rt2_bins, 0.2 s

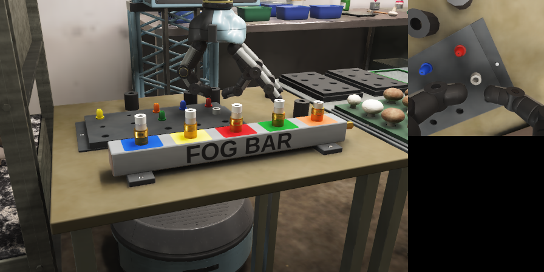R 639 -59 56, 1 0 -100, 45 89 1, 20, tips 0 -23 158, 30 125 156, 0 20 160, -30 124 157. Camera 1384 -299 293, -89 25 -39, 27 96 0

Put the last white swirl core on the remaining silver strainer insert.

0 127 128 127 128 128 128 223 128 128 128 128 128 128 128 128 128 128 128 128
